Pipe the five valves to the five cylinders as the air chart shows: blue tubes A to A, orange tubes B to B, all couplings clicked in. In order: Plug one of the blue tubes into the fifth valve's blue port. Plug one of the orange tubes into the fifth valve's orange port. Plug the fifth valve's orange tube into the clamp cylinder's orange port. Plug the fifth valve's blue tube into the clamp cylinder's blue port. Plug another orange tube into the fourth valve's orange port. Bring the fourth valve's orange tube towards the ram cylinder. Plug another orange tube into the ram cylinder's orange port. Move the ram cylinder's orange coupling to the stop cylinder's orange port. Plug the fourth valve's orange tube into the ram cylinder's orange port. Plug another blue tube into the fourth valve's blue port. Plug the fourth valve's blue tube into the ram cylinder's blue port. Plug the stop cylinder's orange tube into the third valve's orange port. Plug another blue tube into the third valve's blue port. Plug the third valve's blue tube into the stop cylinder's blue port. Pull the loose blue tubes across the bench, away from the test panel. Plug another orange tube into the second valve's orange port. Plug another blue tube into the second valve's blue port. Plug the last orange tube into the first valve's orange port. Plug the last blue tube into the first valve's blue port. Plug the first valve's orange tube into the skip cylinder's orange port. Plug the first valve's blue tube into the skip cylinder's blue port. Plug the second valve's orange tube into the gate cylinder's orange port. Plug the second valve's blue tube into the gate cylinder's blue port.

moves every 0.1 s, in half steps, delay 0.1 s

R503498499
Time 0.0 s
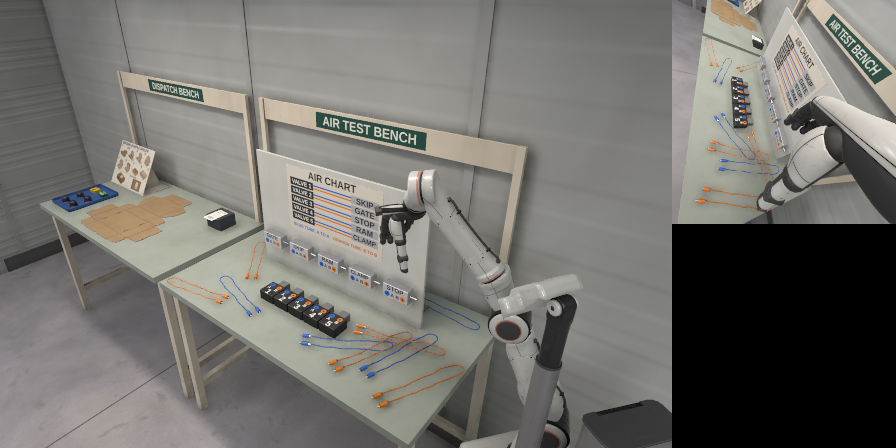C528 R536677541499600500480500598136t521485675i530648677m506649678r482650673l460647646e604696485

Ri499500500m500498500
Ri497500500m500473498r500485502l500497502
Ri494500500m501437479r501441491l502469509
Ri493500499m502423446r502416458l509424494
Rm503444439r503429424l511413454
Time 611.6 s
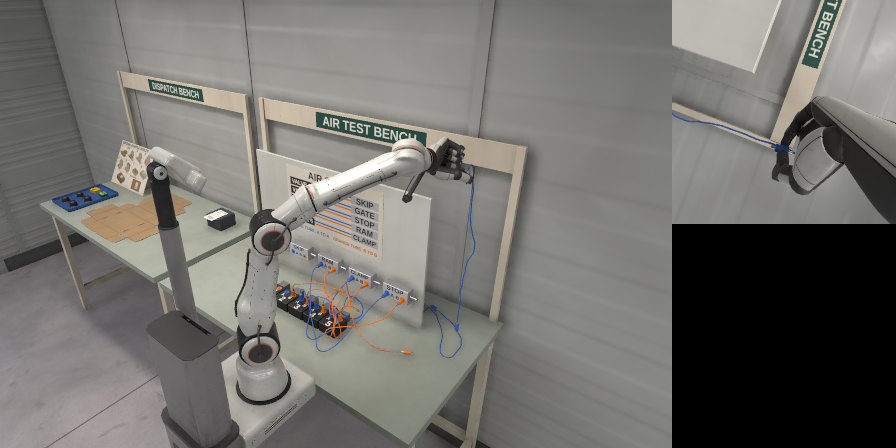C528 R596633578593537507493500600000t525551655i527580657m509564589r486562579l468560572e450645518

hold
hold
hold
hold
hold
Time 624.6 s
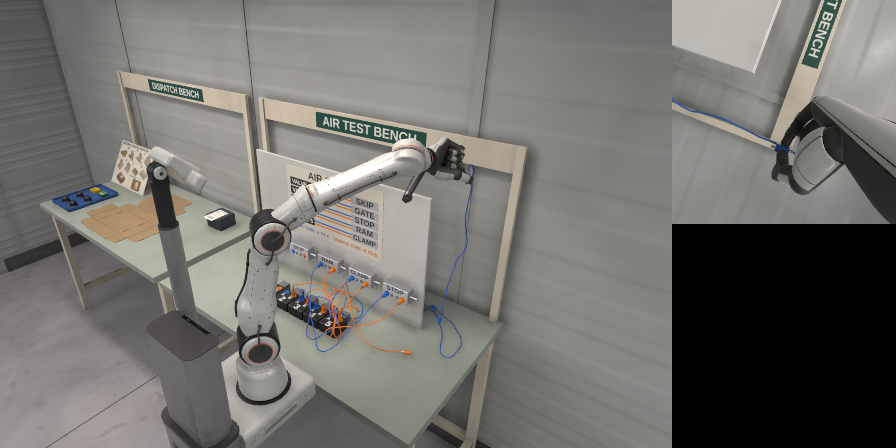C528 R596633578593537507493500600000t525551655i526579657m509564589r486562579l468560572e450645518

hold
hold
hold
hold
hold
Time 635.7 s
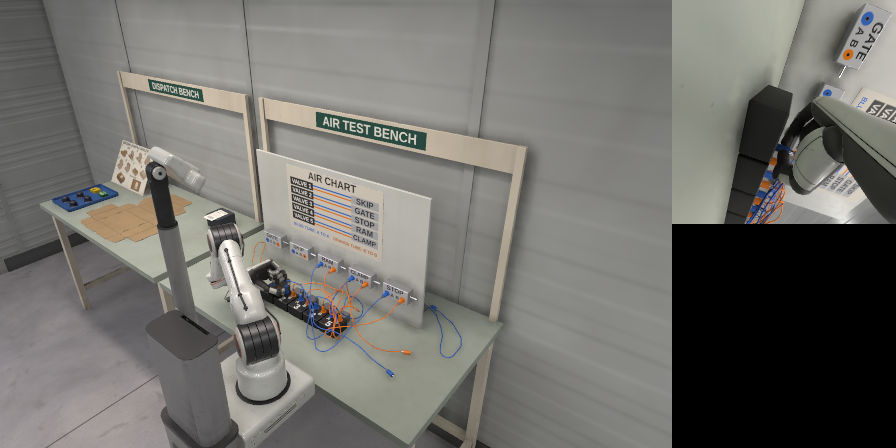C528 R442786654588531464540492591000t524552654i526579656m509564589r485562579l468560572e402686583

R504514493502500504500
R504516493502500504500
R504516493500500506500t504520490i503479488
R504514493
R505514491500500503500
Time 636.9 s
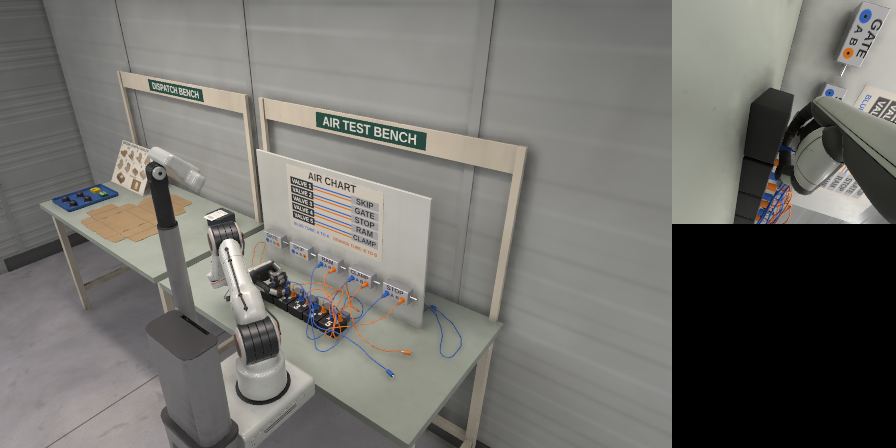C528 R442789654586537466539492592000t521552654i527580656m509564589r485562579l468560572e403685582

R503502497t500498500i500501500l500500499
Rt500498500i500502500l500500499
Rt500497500i500502500
R497498497t502491501i499510500m500499506r500497504l501500503
R490498502t503490501i498512500m500499508r500498504l501498505
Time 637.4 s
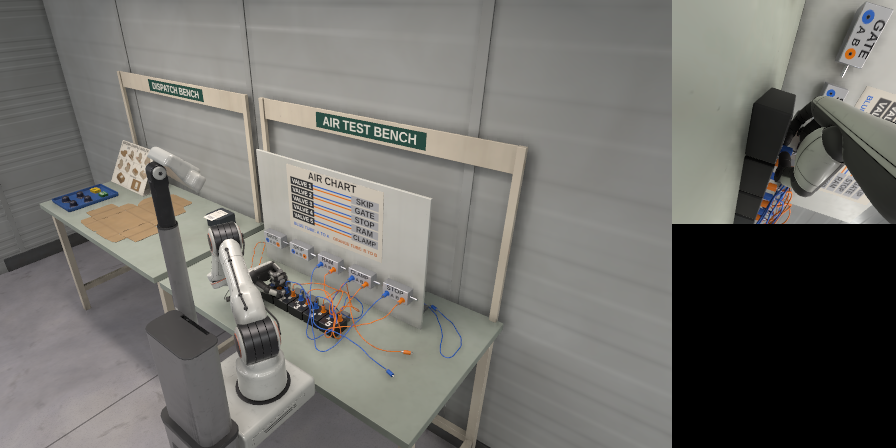C528 R442789654586537465540493592003t521549654i527583657m509564589r485562579l467560571e403685582

R479498508t503494501i498509500m500499508r500497509l502497509
R471496512t502499500i499502500m499500509r500499505l502495506
R464488513i499498500m499500508l501498506
R464476513m500500506r500500503l501499504
R471462512
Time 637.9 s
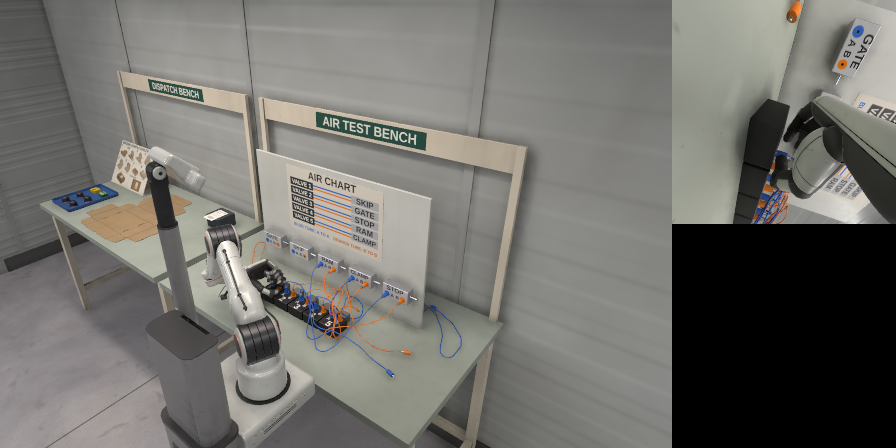C528 R435787657586536465540493592014t524541654i525592657m508562603r485558588l469555581e400687583

R482454505r500500503l501500502
R490458502m500500501r500500503
R494468500
R499484499r500499502l500500501
hold
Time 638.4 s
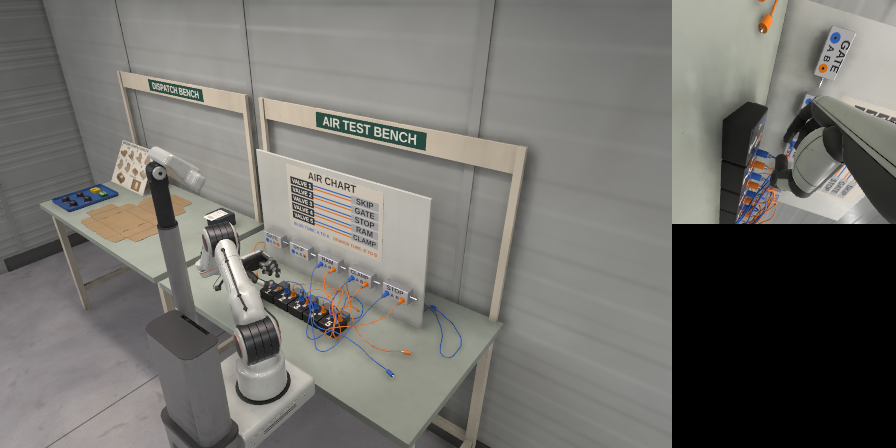C528 R431778659586537466540493592013t524542654i524592657m509562605r486558593l470555584e399684580

hold
R495484503t500497500i500503499
R489470506499500504500t499491500i499508499
R484464515498496511500t498487507i498512506
R481470521498494517500t495486515i497516518
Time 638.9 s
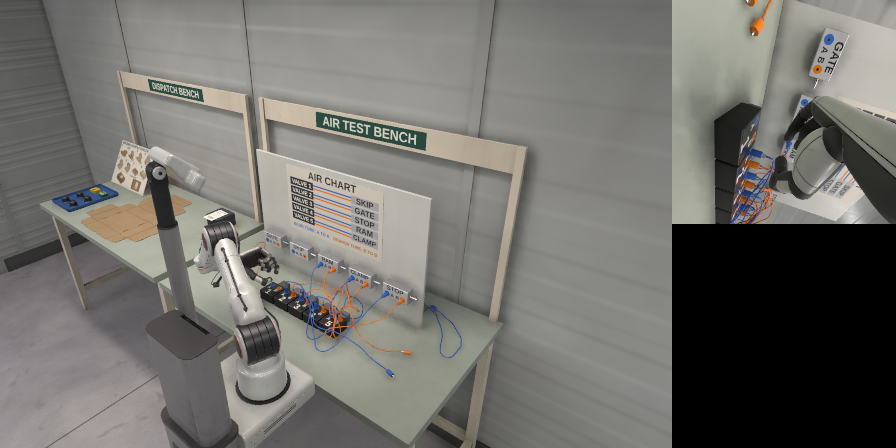C528 R429774660586538466539495592022t524536655i524597656m509562605r486557593l469555585e400683579

R480480525498494523500t498487520i498514521
R479488530499492528500t500493514i499508513
R479492535499490531500
R478494534499490531500
R478496537498490533500
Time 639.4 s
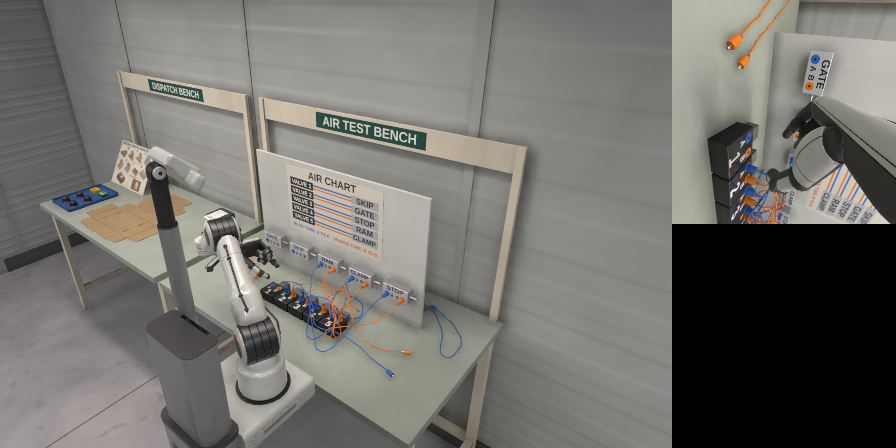C528 R423771669577556470532505594044t522522676i521613678m509562605r486557593l469555585e403676576

R477496538498490533500t500497500
R475498540499490534500t499497500
R474496541499490534500
R476496542499490534500
R476498542499490534500
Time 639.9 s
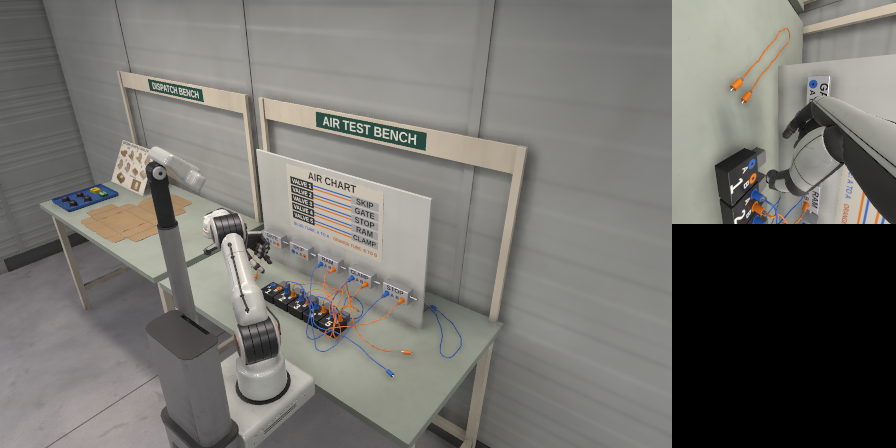C528 R415772680561575474520516597046t521520676i521613678m509562605r486557593l469555585e408674576

R477498541499490534500
R477498538499490534500
R478498537500492533500
R479500535500492533500
R481506534499490531500
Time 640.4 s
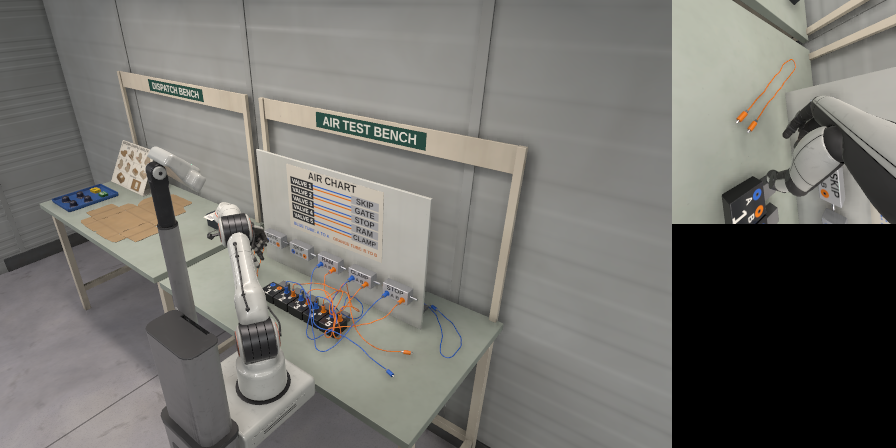C528 R408772691542588477508522597046t521520676i521613678m509562605r486557593l469555585e413675579

R483512531499492531500
R486522525499494526500
R491530516501496520500
R493534507501496514500
R499532501500498508500
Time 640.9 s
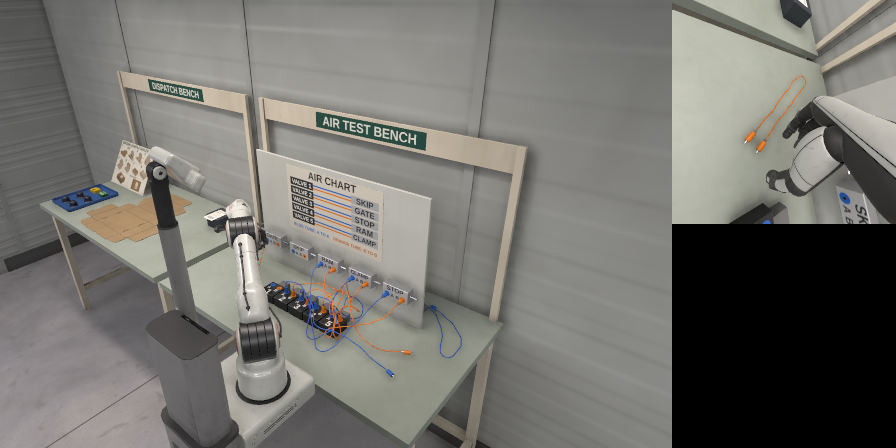C528 R402778699521595477494524597046t521520676i521613678m509562605r486557593l469555585e417680584

R500524497
R500512497
hold
hold
hold
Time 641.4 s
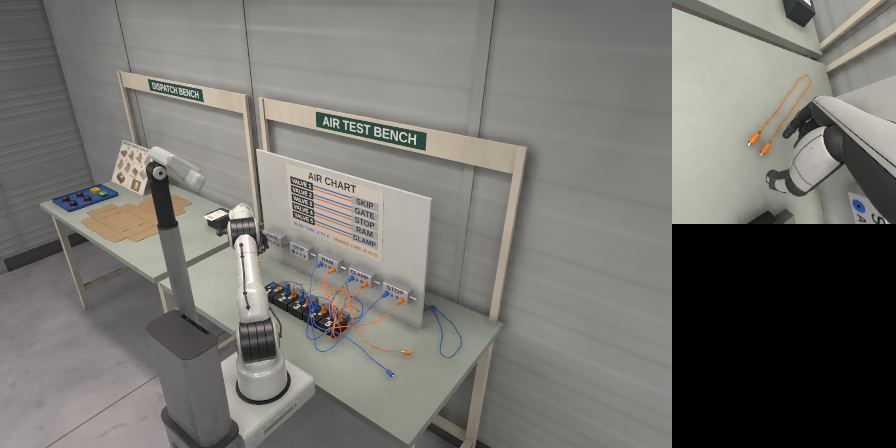C528 R402783699519596478493524597046t521520676i521613678m509562605r486557593l469555585e418682585

R498524493
R495548493500500503500
R497548495
R500530497
R501520496
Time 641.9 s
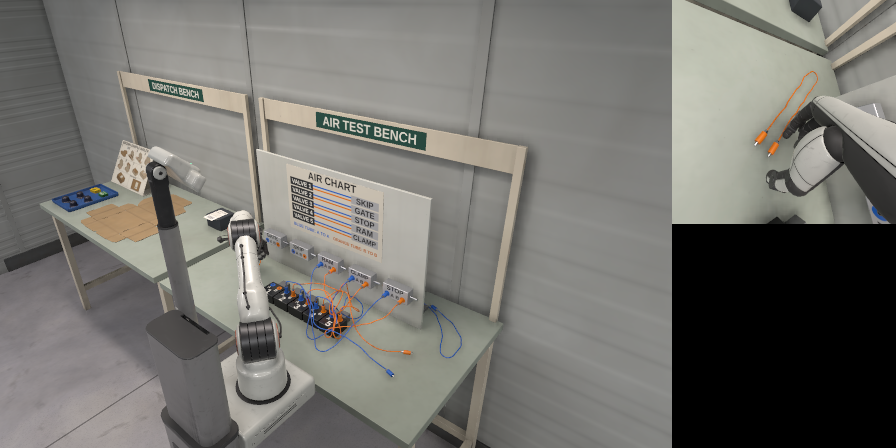C528 R401791699518596477493524597046t521520676i521613678m509562605r486557593l469555585e418684587

R501516496
R500508497
R498508493
R494508476
R490506457
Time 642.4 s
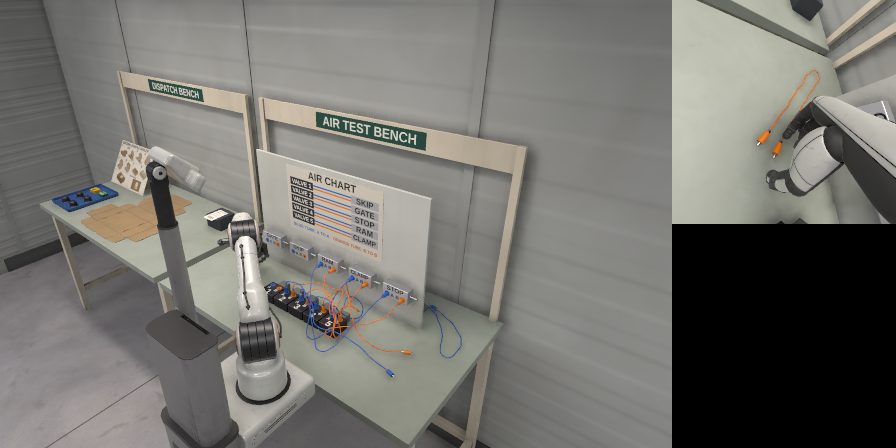C528 R401794699518596479493523597046t521520676i520613678m509562605r486557593l469555585e418685587

R488506444i502499501
R490506445
R490506445
R488508444i502496500
R488508444
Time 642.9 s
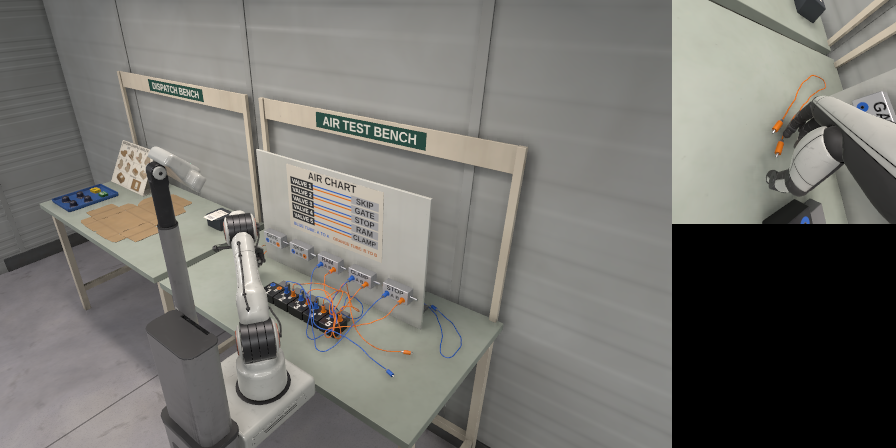C528 R398794687517596480493522597048t521519676i521616678m509562605r486557593l469555585e417676580

R490506445i502496500
R491506447
R490506445i501496500
R490506445
R491506447
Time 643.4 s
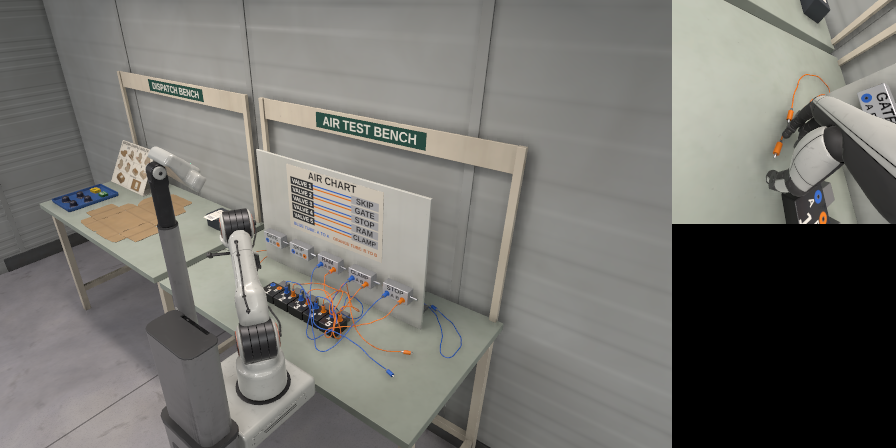C528 R394794674517596480493522597047t521519676i522613678m509562605r486557593l469555585e416668573

R491506447
R490506448
R494504465
R499498486i500499500
R503484500
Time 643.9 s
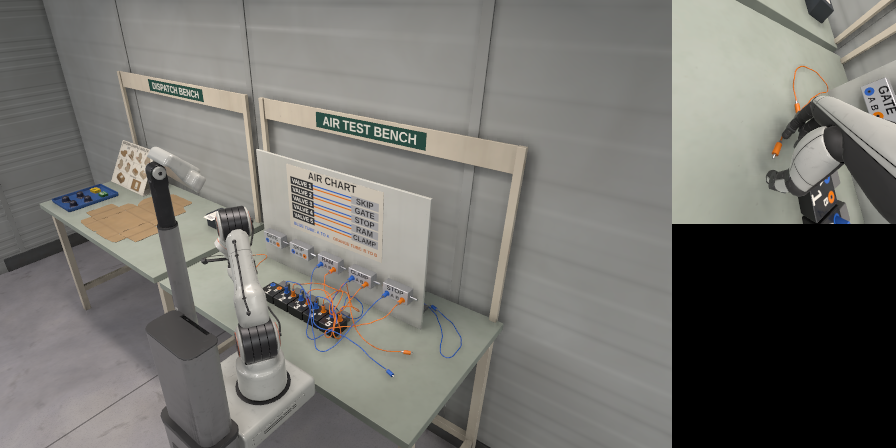C528 R392794664518596479493522597046t521519676i522612678m509562605r486557593l469555585e415663567

R505466507
R503450508i500501500
R503446505
R503464500i499502500
hold
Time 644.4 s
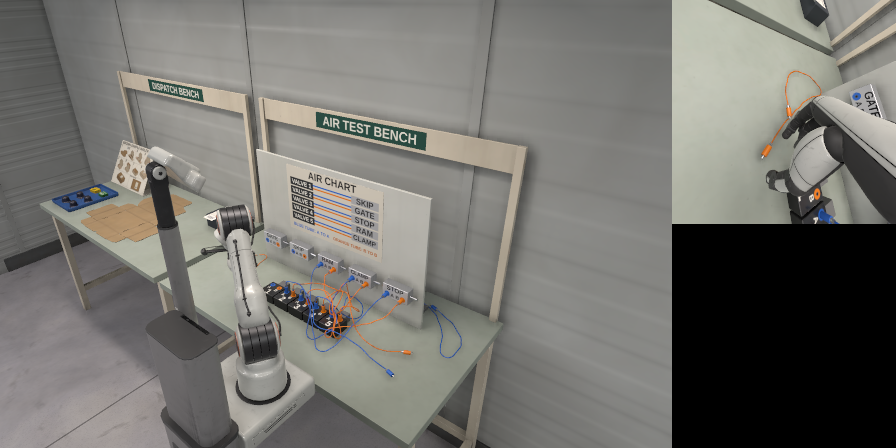C528 R393784666518596478493523597046t521519676i522612678m509562605r486557593l469555585e417661564

Ri500501500
hold
Rt500501499i500497495
R500492500500498500500t501506492i500492484
R500484500500496503500t502511483i502489479
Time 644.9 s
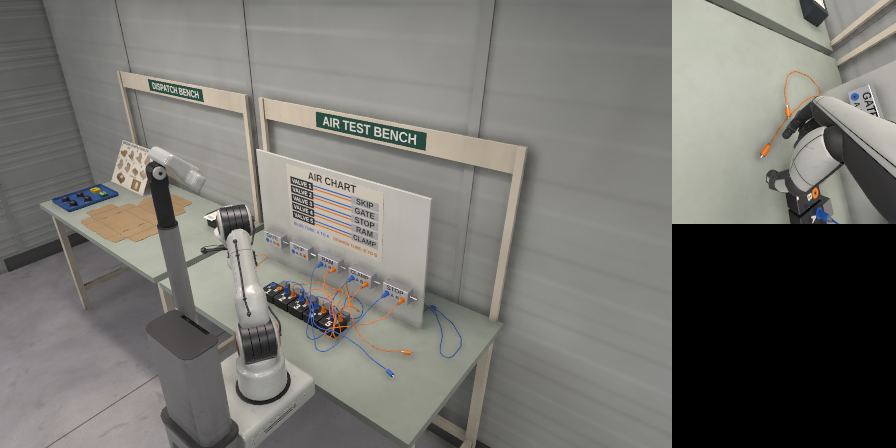C528 R393784665518596478493524597046t521520676i521612677m509562605r486557593l469555585e417661564

R501478501499490507500t501508484i502490485
R504476501498482509500t500503491i502490494
R504478504495476512500t501505493i502490499
R504480504495476514500t502511496i501494500
R504482504497476516500t502510496i501495499
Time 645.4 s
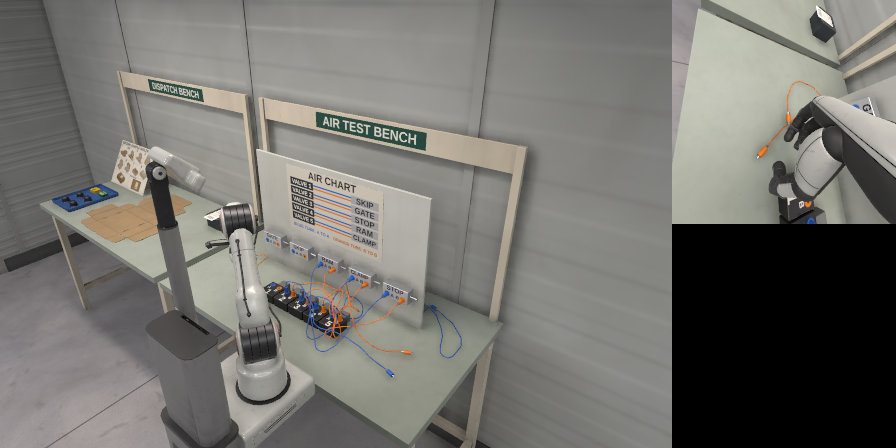C528 R393778667514596478477525594023t523533657i525593657m509562605r486557593l469555585e420659563

R503482505497474516500t501507499i500497500
R503486505495472517500i500497500
R505490507494472519500
R506492508494472519500t500502500
R503494508495470517500t500503500
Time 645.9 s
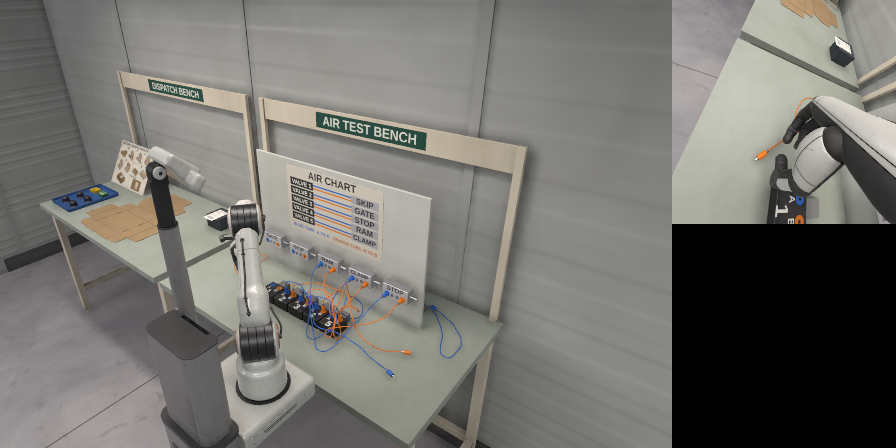C528 R393775669507597477450523583012t525542655i525589657m509562605r486557593l469555585e425661565

R502498507495472517500t500502499i500496499m500500499r500500499l501501499
R505500507494472519500t500501500i500499500m499500500r500500501l501500500
R505502507494470519500t500502499i500497499r500500499l501500499
R505504507494470519500t500501500i500501500m500500501r500500501l501500500
R503510505494472519500i500501500
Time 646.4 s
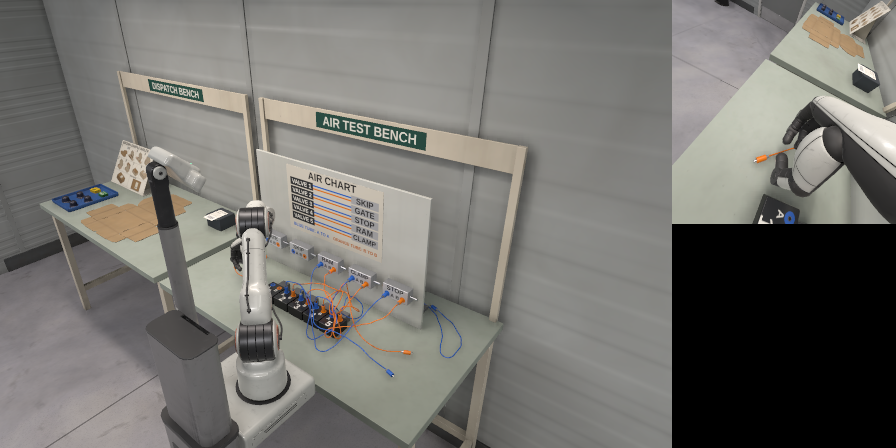C528 R393775671499597474425517564008t525545654i525587656m508562605r486557593l470555584e429667574

R505512507494472516500
R503516505494472516500
R503522505494472516500
R503532503494472516500
R503540503494474516500
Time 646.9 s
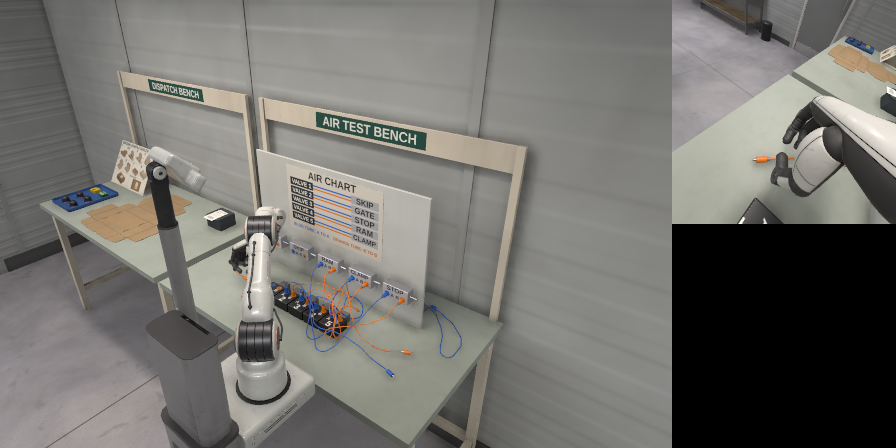C528 R394779673493595469409507541008t525545654i525588656m509562605r486557594l470555584e432681586

R501552501494478513500
R501558501496486510500
R500552500498492506500
R501538499
R500522497
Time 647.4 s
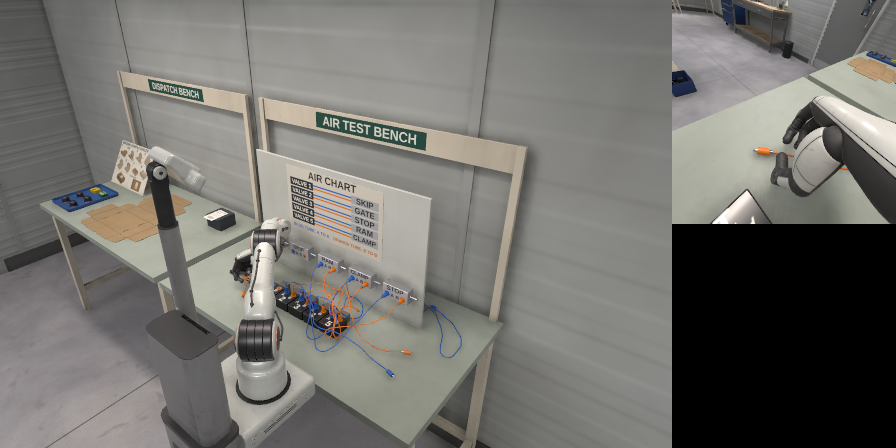C528 R394793674490593464403500526008t525545654i525588657m509562605r486557594l470555584e434699596

R500512497
R500502497
hold
hold
R497498489501490501500t500497500i500503500
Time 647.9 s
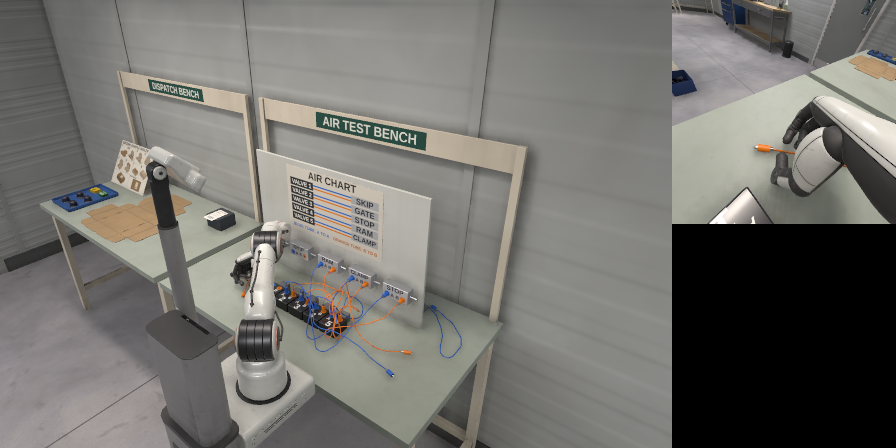C528 R394796674490593464403500526008t525545654i525588657m509562605r486557594l470555584e434701597

R493500481501482501500
R493502478500480500500t500497500i499503500
R494502476500482500500
R493508472500480500500
R491514468500480500500
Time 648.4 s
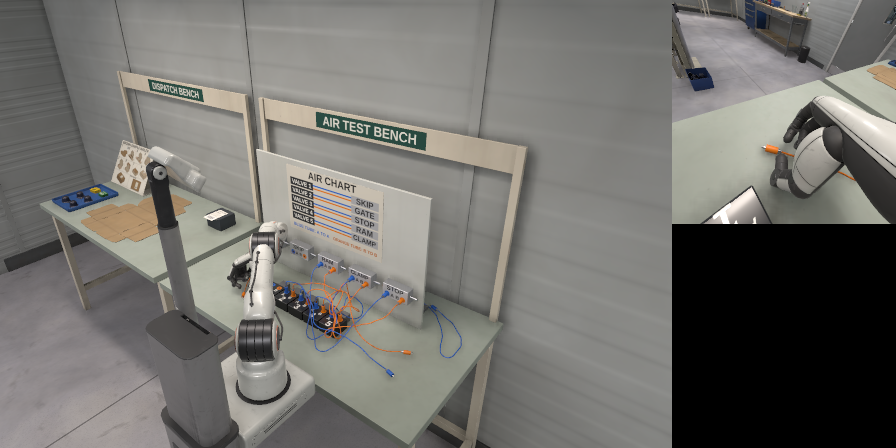C528 R393797669495593464401499511013t525542654i524592657m509562605r486557594l470555584e432702597

R493520475499486499500
R496522486499494499500
R500520494
R501512496
R500504497
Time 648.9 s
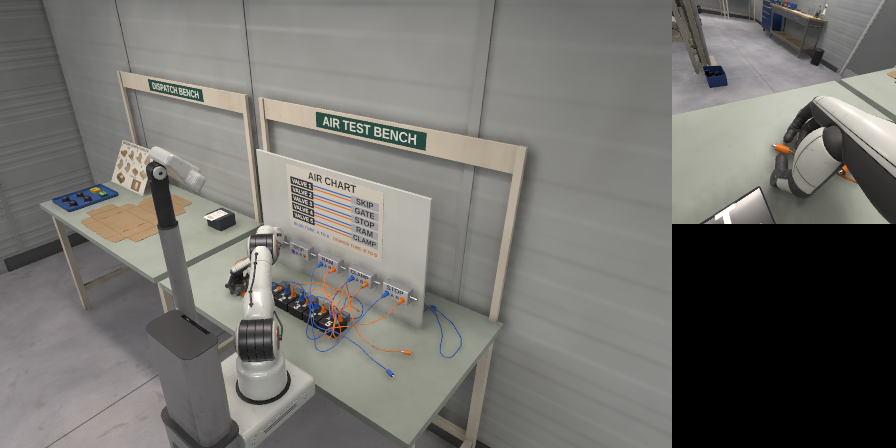C528 R392802665499593463400499502013t525542654i524592657m509562605r486557594l470555584e430704598

R500502497
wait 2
Rt500504500i500498500
Rt500506500i501496500
hold
Ri500496501
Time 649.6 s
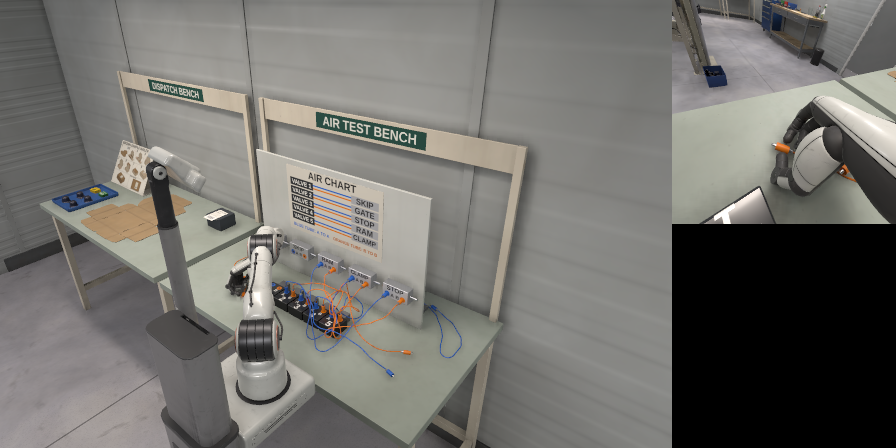C528 R392803665499593463400499502009t525545654i525590656m509562605r486557594l470555584e430705598

Ri500496501
Ri500496501
Rt500502500i501495500
Rt500503500i501495500
Ri500495500
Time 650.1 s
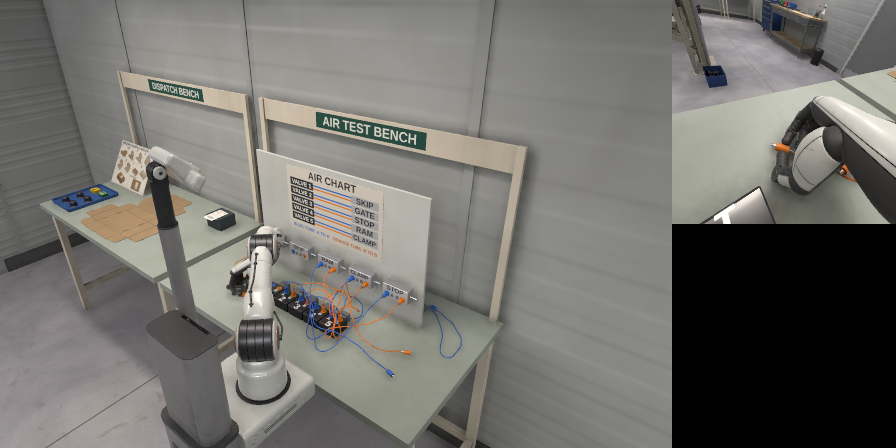C528 R392803665499593463400499502002t525549654i526583657m509562605r486557594l470555584e430705598

Rt499500500i500499499
Rt500504498i500496497m500500497r500500497l500500498
Rt501509496i502492495m500499495r500500496l500500496
Rt501510496i502491495r500500496l501500496
Rt501509497i502492497m500500495r500500496l501501496
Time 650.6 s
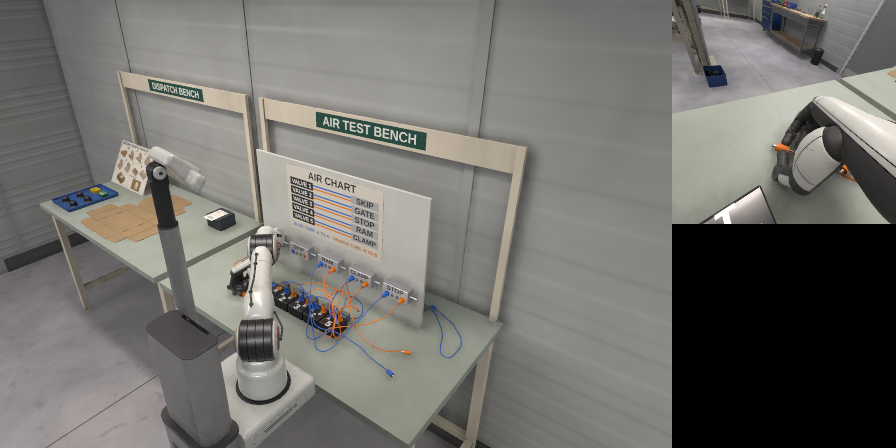C528 R392803665499593463400500502000t525550653i526581656m509561602r486557591l470556582e430705598

Rt500505499i500495499m500500495r500500496l501501496
Rt500503499i500496499r500501496
Rt500504498i500495497m500500496r500501496l500501497
Rt501506498i501494497m500500496r500501496l500501497
Rt501507497i501493496m500500496r500501496l500501497
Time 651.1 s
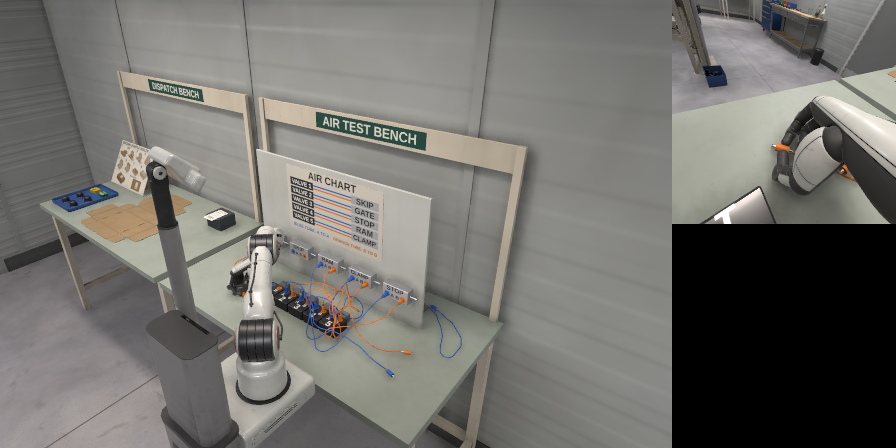C528 R392803665499593463400499502000t525550654i526581656m509561596r486558585l470557577e430705598

Rt501506498i501494498m500501496r500501496l500501497
Rt500507497i501493497
Rt500506498i501494498m500502498r499502498l500501498
Rt501507497i502493496m500502498l500501499
Rt501510496i502490495m500501499r499502499
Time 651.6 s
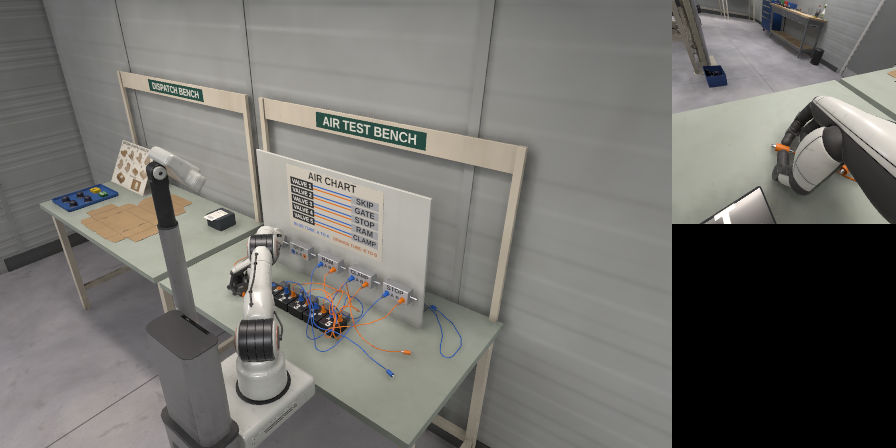C528 R392803665499593463400499502000t525550654i526580656m509563590r486559580l469559572e430705598

R500494497t502517492i503484491m500500501r500501500l501500501
R500486497t502515494i502486493m500500501r500501500l501500500
R500478497t502514495i503487494m500500499r500501499
R501470499t501509497i501491496m500501498l500501499
R501460499
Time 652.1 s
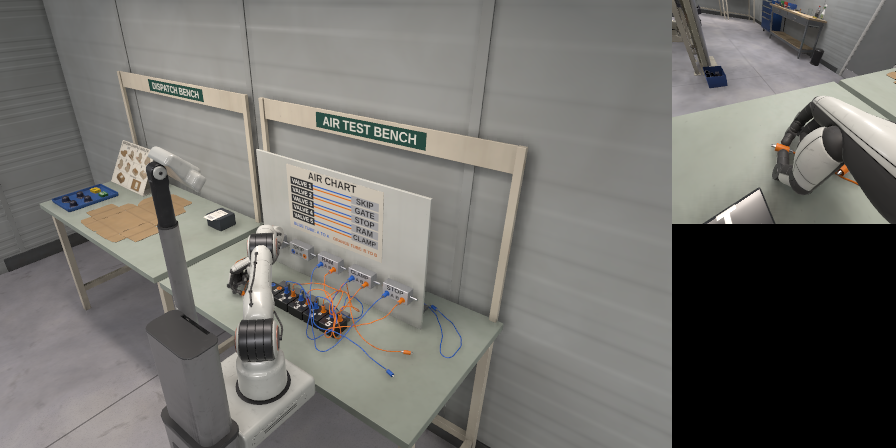C528 R392800665499593463400499502000t525551654i527580657m509564589r486561580l469559572e430703598

R500456497500498500500i501491495
R500460497l501499500
R500468497t502510495i502490495m500500501
R500480497i502491495
R500490497t502509495
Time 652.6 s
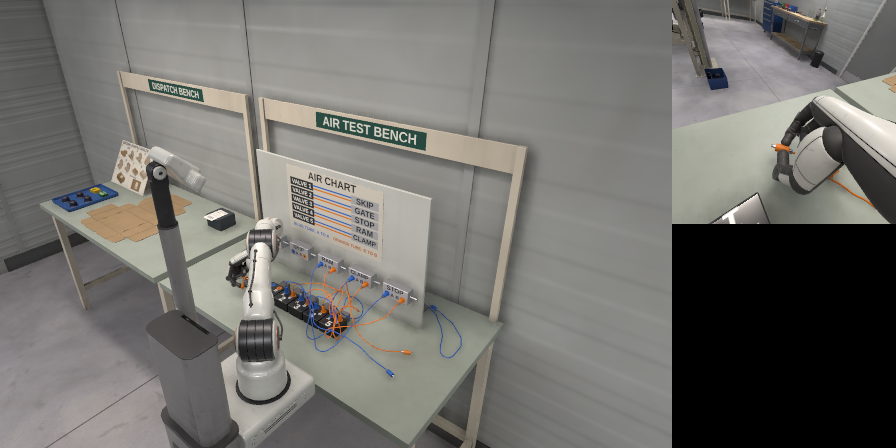C528 R392791665499593463400499502000t524551654i526580657m509565589r486561579l469559572e430699596

Rt501509496
hold
hold
hold
hold
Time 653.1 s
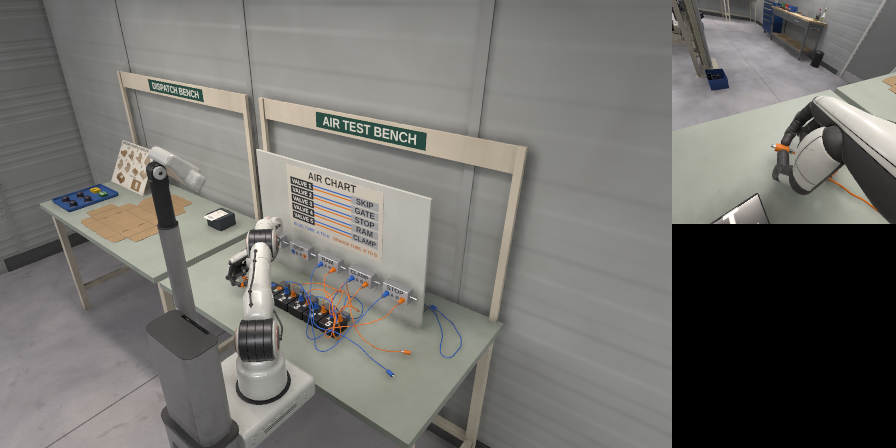C528 R392790665499593463400499501000t524551654i527580656m509565589r486561579l469559572e430699596

hold
hold
R503482497503502500500
R504466496508504500500
R510458495515508498500t502510495i501490495
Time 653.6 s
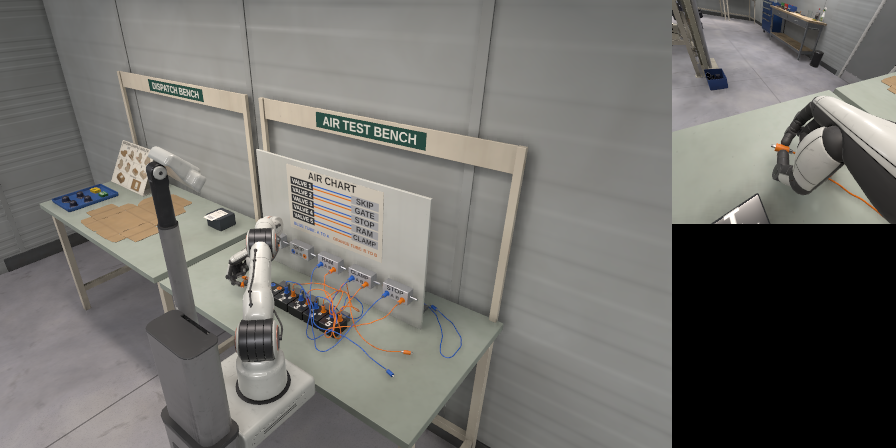C528 R392788666499593464400499502000t524551654i527580656m509565589r486561579l469559572e430698595

R514460494518512495500t502513494i501488494
R518464495522516493500t502510495i501490495
R519468493525520493500t502513494i502488494
R519474493525522493500t503515493i503486493
R519476493525522493500t503517492i503485492
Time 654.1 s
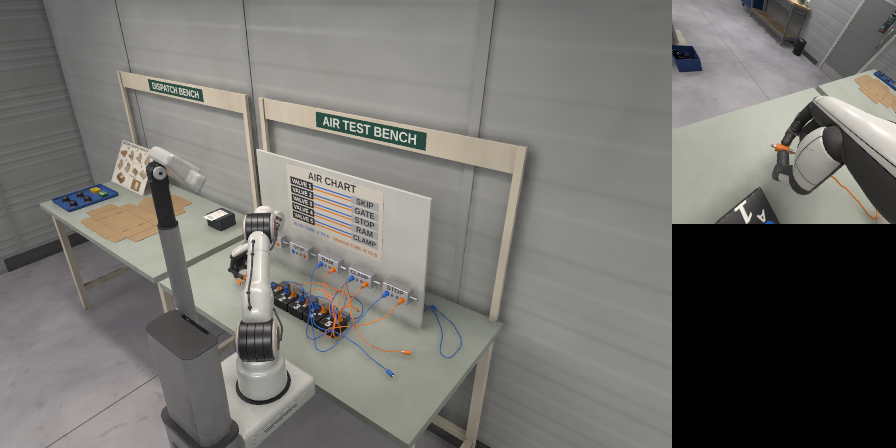C528 R396780666500598483402503517000t525551654i526580656m509565589r486561579l469559572e432677583

R522480493525522490500t503519490i504483490
R522482493525524490500t503520489i503481488
R522484493525524490500t503520489i501481488
R522486493525522490500t504522489i496482490
R522486493523524489500
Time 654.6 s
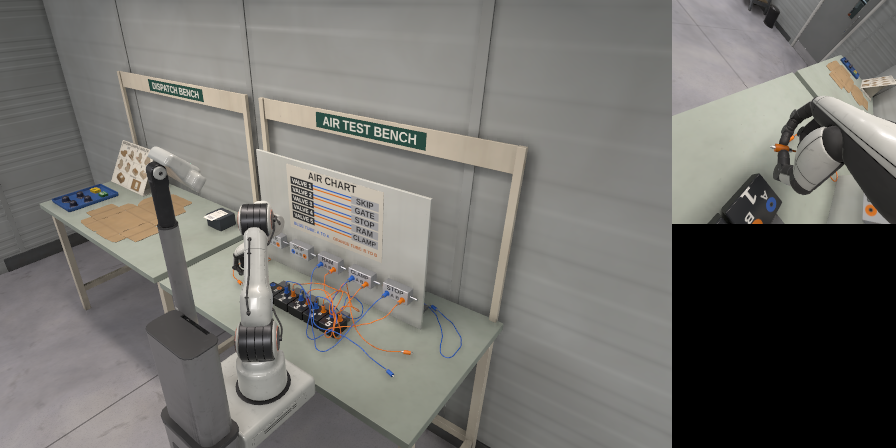C528 R403775666507600504408505540000t523552654i529579656m509565589r486561579l469559572e433661566

R521486492523524489500
R522486493525524487500
R522488493523522486500
R522488493522522487500
R522488493523524486500
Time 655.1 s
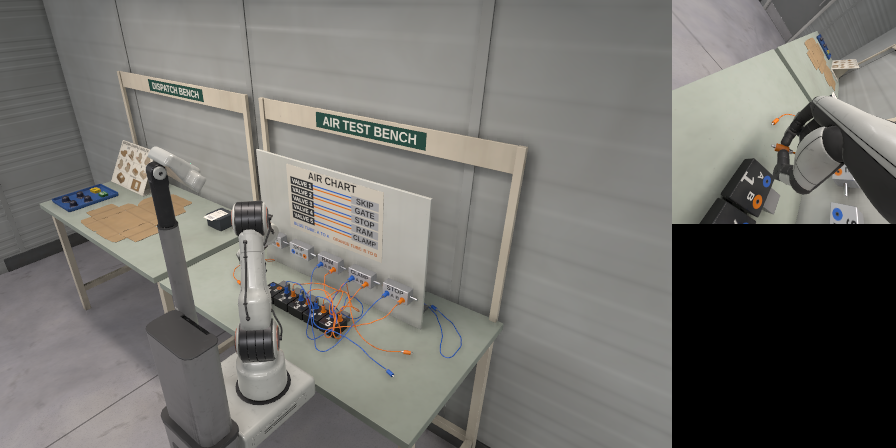C528 R409773666519596520419503559000t524552655i527579656m509565589r486561579l469559572e432652551

R524488494523524486500
R522490496522522485500
R524492494522522482500
R524492494522522482500t505521488
R524492494522522482500
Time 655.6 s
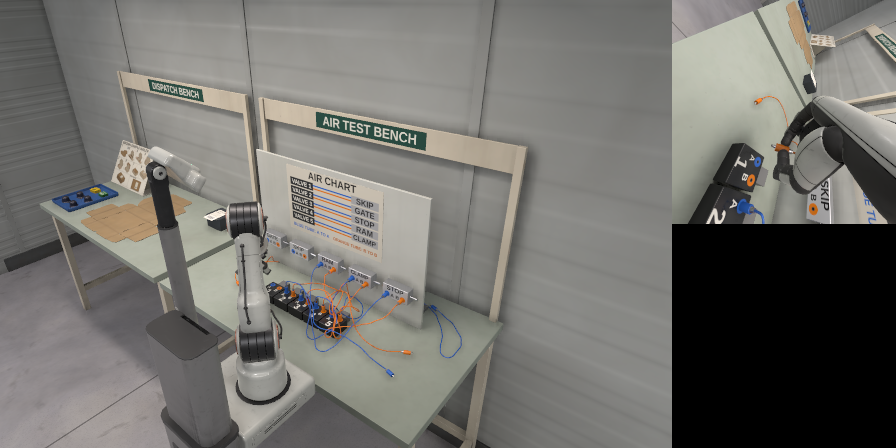C528 R417769665538586533437498577000t524552655i527579656m509565589r486561579l469559572e430648542

R524494494520522480500
R522494496520520480500
R522492496520520478500
R520494496518520476500
R518494498517520475500
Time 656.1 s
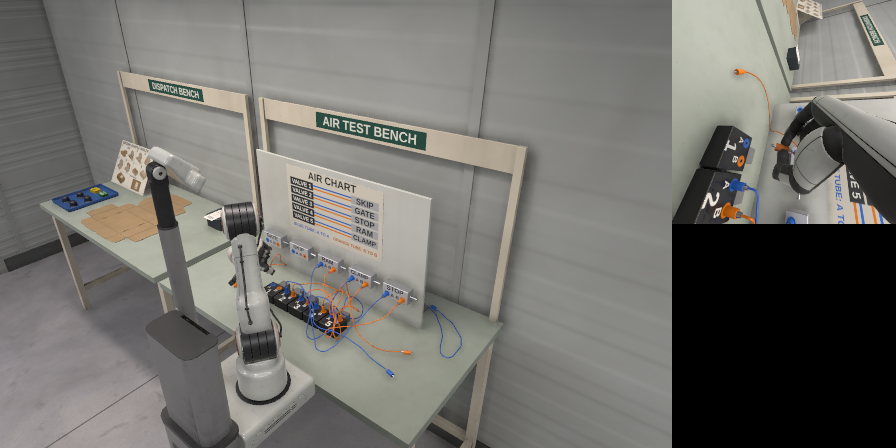C528 R425766664559571538453492588000t525552654i527579656m509565589r486561579l469559572e427648540

R518494498517518475500
R517496496517518472500
R515500498514518472500
R514502499514516472500
R511506499511512475500
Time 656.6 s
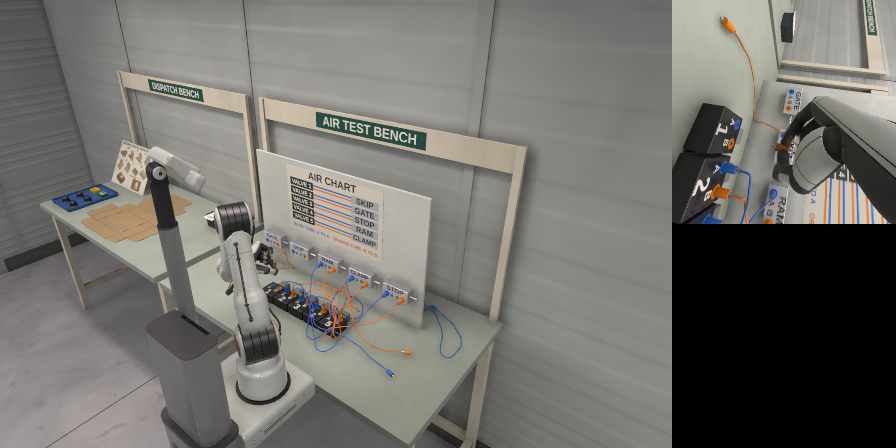C528 R432764663579550535466488593000t525552654i527579656m509565589r486561579l469559572e420651548

R508510500507510480500
R504512501503508484500
R503514500501504490500
R501510499500502494500t505520489i503483491
R501506499t504516492i502487494m500500499r499501499l500501500
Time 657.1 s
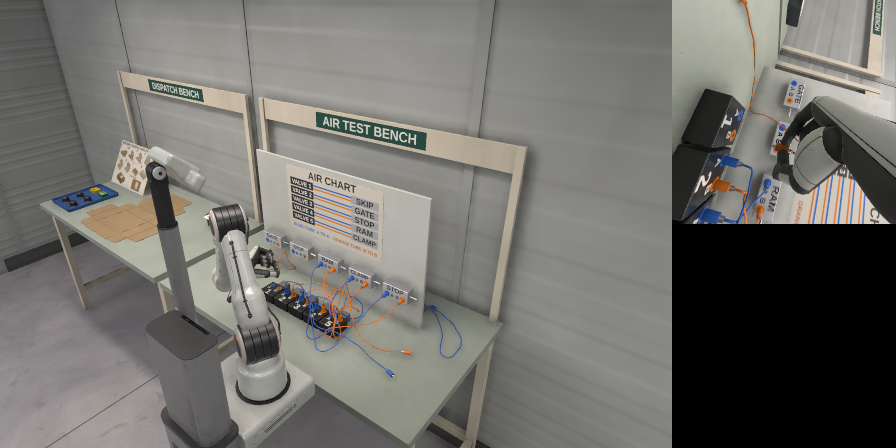C528 R434767663588537531471488595000t525552654i527579656m509565589r486561579l469559572e414657557

Rt503512494i500491496m500500498r499501498l500501499
Rt502510495m500500499r500501499
Rl501499500
Ri502491496r500500501
hold
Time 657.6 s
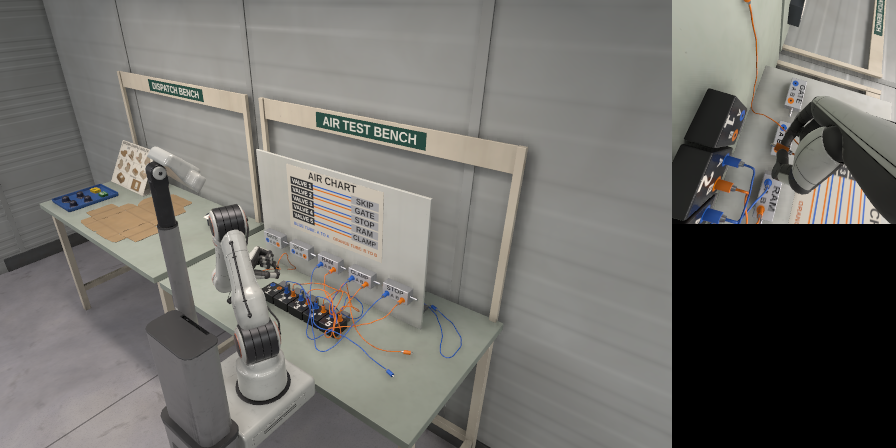C528 R434767663588536531471488595000t526551655i526580657m509565588r486562578l469560571e413658558

hold
hold
R500512497497500495500
R499528499495500490500
R499548499495500488500t502512494i501490494m500500501l500500501
